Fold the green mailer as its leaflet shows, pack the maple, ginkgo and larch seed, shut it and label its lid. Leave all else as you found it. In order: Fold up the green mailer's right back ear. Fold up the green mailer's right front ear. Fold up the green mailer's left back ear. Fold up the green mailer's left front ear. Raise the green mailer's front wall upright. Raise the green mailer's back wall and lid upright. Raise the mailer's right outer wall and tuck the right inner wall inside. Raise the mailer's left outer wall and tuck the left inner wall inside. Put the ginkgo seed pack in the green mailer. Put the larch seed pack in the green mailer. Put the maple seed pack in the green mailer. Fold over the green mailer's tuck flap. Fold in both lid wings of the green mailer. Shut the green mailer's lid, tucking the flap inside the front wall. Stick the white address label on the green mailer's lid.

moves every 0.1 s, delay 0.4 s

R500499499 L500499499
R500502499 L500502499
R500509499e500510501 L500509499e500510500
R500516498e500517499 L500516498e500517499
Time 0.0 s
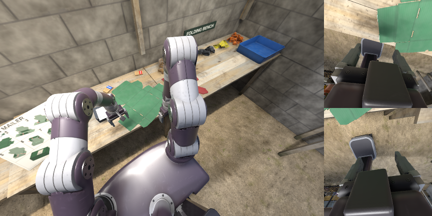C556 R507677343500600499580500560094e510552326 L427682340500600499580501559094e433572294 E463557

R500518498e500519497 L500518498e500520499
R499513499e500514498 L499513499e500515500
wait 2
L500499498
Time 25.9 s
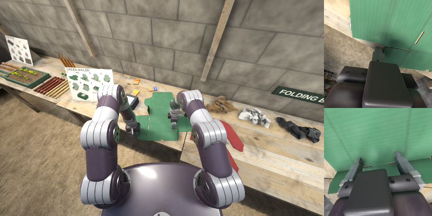C551 R520711374500600500501500600094e529597334 L448712350500600500600500499000e449587332 E500551

L506484502
L509482502
L511481501
L514481501
L517482501
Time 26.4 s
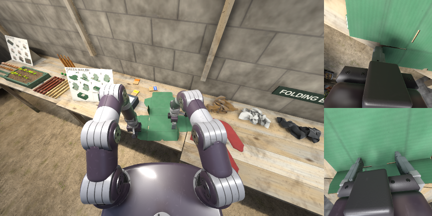C551 R520711373500600500501500600094e529597334 L449709349499600500600501499000e450583330 E500551

L520485501
L522488501
L524493501
L527497501500500499500
L530505501
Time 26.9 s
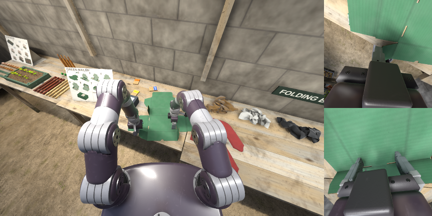C551 R520711374500600500501500600094e529597334 L454699350499600500600501499000e455575326 E500551

L532509501
L531515500
L529521499
L522523500
L515523500
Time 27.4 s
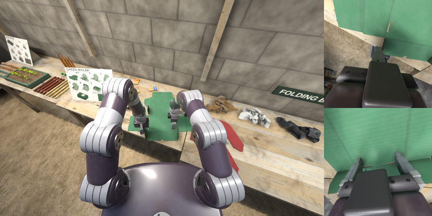C551 R520711373500600500501500600094e529597334 L466697349499600500600501499000e464575325 E500551

L508519500
L500512500
L483495501
R498507499 L466481500500502500500
R489496499 L460476501500508500500
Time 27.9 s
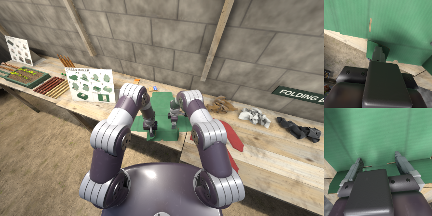C551 R520711373500600500501500600094e528597334 L478708349499600500600501499000e472585328 E500551

R476485500 L465479499499515500510
R461484501 L475485498499522501507
R452492498 L484491496499527501505
R453504498 L491496496499529500500
R461513499 L493499497499528500508
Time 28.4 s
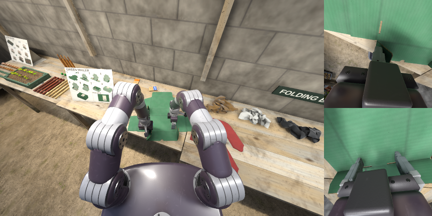C551 R517710373500600500501500600094e526595332 L466702349500600500600500492000e461578326 E500551

R476518500 L495500497499529500500
R492516500 L495501497498529500513
R500511499 L496501497498530500500
L496502498499531500527
L497504499499534499500
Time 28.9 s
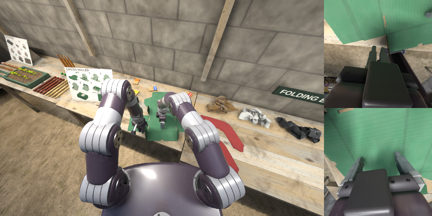C551 R496710373500600500501500600094e514602330 L460699348500600498584499446013e457576325 E500551

L497505499498535498531
L500506498498534498500
L504507498499531499511
L514508498499524499500
L524509499500516499500
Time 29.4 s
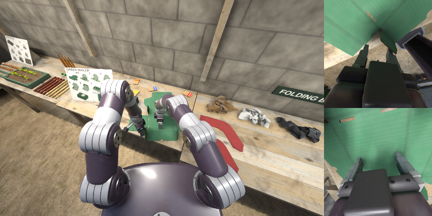C551 R494711374500600500501500600094e513603331 L457701347500600495541496409068e455578327 E500551

L525507500500507499500
L520505500
L511502501
L504501500
hold
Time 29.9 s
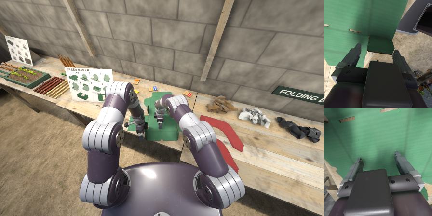C551 R494711374500600500501500600094e513603331 L464705346499600493499493400094e462582328 E500551

hold
hold
hold
hold
L499500501
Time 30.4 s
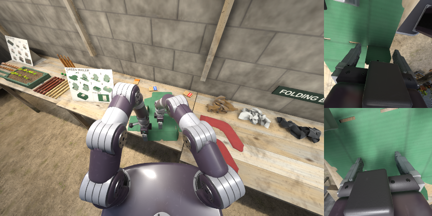C551 R494711374500600500501500600094e513603331 L468706346500600493499493400094e464582328 E500551

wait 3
R501512497 L499496505
R502513495 L499492510
L499491512
R502513494 L500491509
L500490510
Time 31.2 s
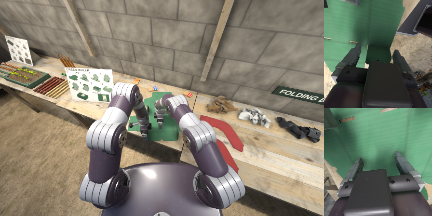C551 R494711374500600500501500600094e513603331 L467706347500600493499493400094e463582328 E500551

L501489511
L501489514
L501489516
L500490519
L500491521
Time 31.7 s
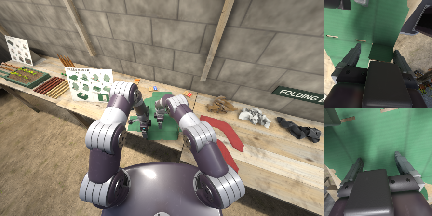C551 R494711374500600500501500600094e513603331 L467701351500600492499492400094e462580328 E500551

L501493523
L501495525
L500498526
L500500527
L500503526
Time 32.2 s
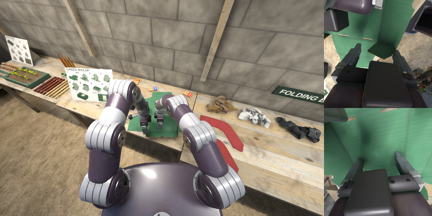C551 R494711374500600500501500600093e514603331 L467695357500600491499491400094e461578328 E500551

L500505525
L500508522
L500510518
L500508510
R502510495500500500490 L500506504
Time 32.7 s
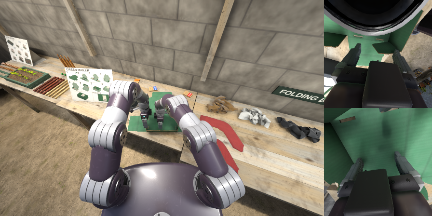C551 R494711374500600500501500600093e513603331 L467693369500600491499491400094e461583331 E500551

R501491496
R501469495500500500473
R499450495
R499449485501500500480
R500459472500500500500
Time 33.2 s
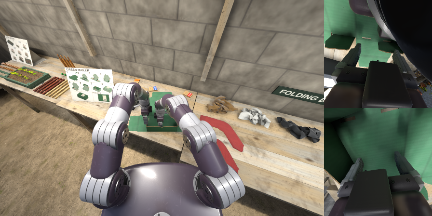C551 R494711373500600499501501600084e513602331 L468695375500600490499490400094e461587334 E500551

R500471461499500500494
R501487461499500500500
R501498469
R501502482
hold
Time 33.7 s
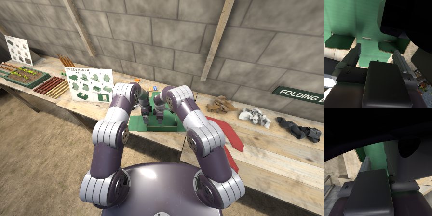C551 R494690365500600501501499600040e514579321 L468695375500600490499490400094e461587333 E500551

hold
hold
hold
R500500500
hold
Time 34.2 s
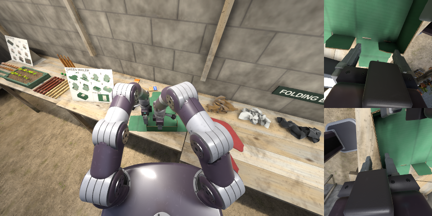C551 R494688354500600500501500600040e514575318 L468695375500600490499490400094e461587333 E500551

R500501500
hold
R500500500
hold
R500501500
R499511501
R499521502500500500492
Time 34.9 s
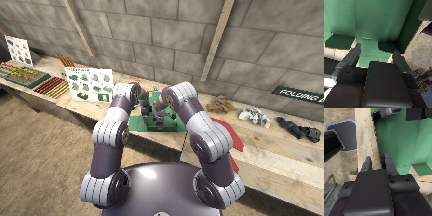C551 R494689354500600500501500600040e514575318 L468695375500600490499490400094e461587333 E500551

R499522502
R500517501500500500484
R500509500
R500503499
hold
R500500500
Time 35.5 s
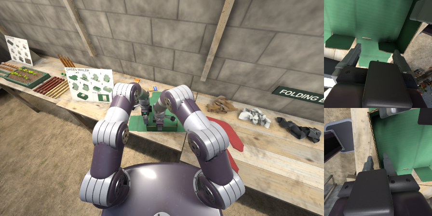C551 R494697355500600499501501600024e512582321 L468695375500600490499490400094e461587333 E500551

hold
R500500500500501500476
hold
hold
hold
R500502500 L500497505
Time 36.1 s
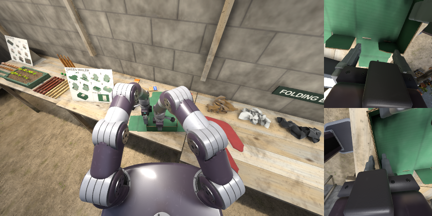C551 R494698355500600500502500600009e512582321 L468695375500600490499490400094e461587333 E500551

R500505500 L500482512505500500500
R500507499 L500475524507500500500
L501484537509500500500
L501496546510500500500
L500501550510500500500
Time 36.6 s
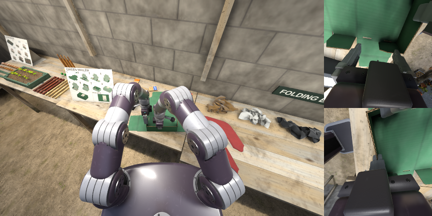C551 R494698355500600499502501600003e512583321 L468692377500600493499493400094e461585332 E500551

L500508542508500500500
L500520526506500500500
L500530512
L500534504
L500532501
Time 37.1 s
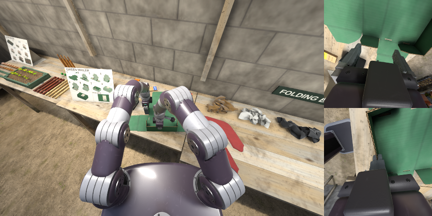C551 R493698355500600499502501600002e512583321 L468689398500600507499507400094e460594336 E500551

L500525500
L500516499
L500507499
hold
hold
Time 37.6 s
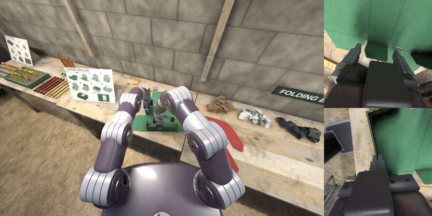C551 R493698355500600499502501600002e512583321 L468704402500600510499510400094e460608339 E500551

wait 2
R501509500 L500496496
L501492491
R501510500 L501490490499501500500
L500490491498501500500
L500490491496500500500
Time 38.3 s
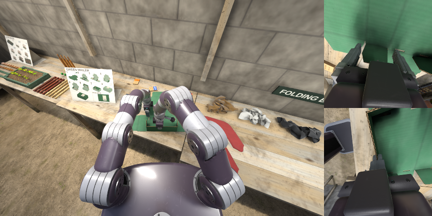C551 R493698355500600499502501600002e512583321 L468706401500599510499510401094e461609339 E500551

L500490489495500500500
L500490487495500500500
L499490484495500500500
L499491482494500500500
L500492480494500500500
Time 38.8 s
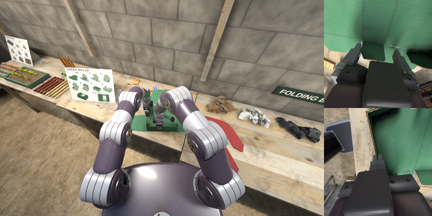C551 R493698355499600499502501600002e512583321 L468701398500600508498508400094e461601338 E500551

L500494477
L499497475
L499500473
L499502473496500500484
L500505476
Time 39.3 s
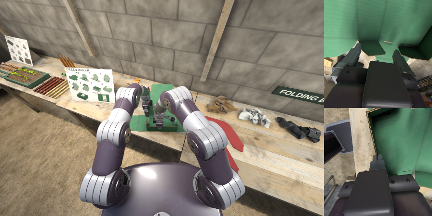C551 R493698355499600499502501600002e512583321 L468694392500600503498503400094e461592335 E500551

L500507479496500501480
L499508481
L499506484
L500508488
R501508499501500499522 L500510494
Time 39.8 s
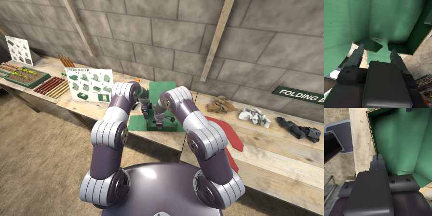C551 R493698356499600500502500600002e512583322 L468692381500600503498503400065e461584332 E500551

R501502499 L500510495
R503489501501500500508 L500510496
R513472501500501500500 L501510496
R527466501500504500500 L502510496
R539473503500512500500
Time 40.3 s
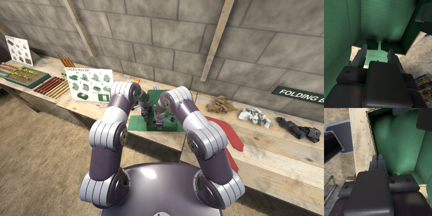C551 R494700355500600499502501600024e512584322 L468694376500600502498502400061e461583331 E500551

R546485506500521500494 L503510496
R549494508500526499500 L504510496
R547498509500528499496
R547500510499529499500 L503510496
R546501512499529500496 L503510496
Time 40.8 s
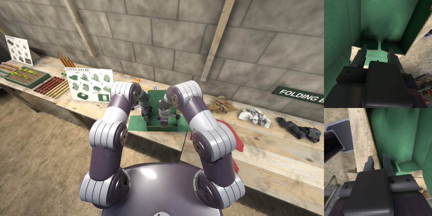C551 R506687356499600500513500599026e523572320 L468694376500600502498502400061e462583331 E500551

R546504516500529500500 L503510496
R546507518500528499496
R546511519500529499500 L502510496
R545514517500528499500 L503510496
R545518515501528499500 L503510496
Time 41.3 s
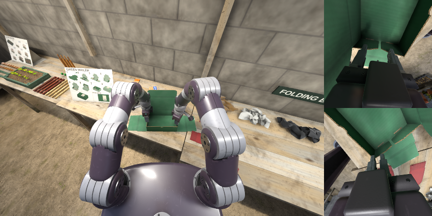C551 R532687362499600500563501577014e537573323 L470694376499600502498502400062e462583331 E500551

R544523513501528499496 L502510496
R543528510501528500500 L502510497
R541529507500527500495 L502510497
R534525504500522499500 L503509497
R524518503501516499500
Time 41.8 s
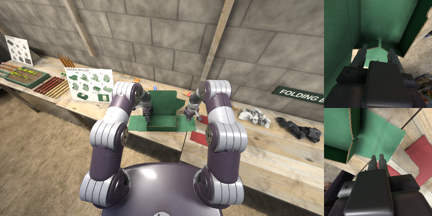C551 R552694370500600500591500542003e551582329 L470694376499600502498502400062e463583330 E500551

R513510502501509499500 L501509497
L500509497499500499497
hold
hold
hold
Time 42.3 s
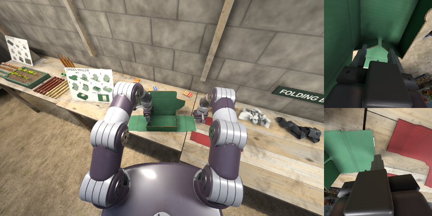C551 R569707373500600500600500504000e560594332 L471694376499600501498501400062e463584330 E500551

hold
hold
hold
R499499500
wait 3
R499507499 L500510498
R499514499 L500511498
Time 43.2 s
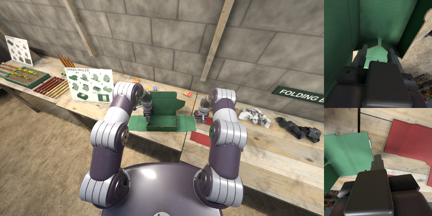C551 R570707373500600500600500503000e560594332 L471694375500600501498501400060e463584331 E500551

R499514499
R498510500
R494505500
R489502500501500500500
R489501500508500501500
R492499500515500501500
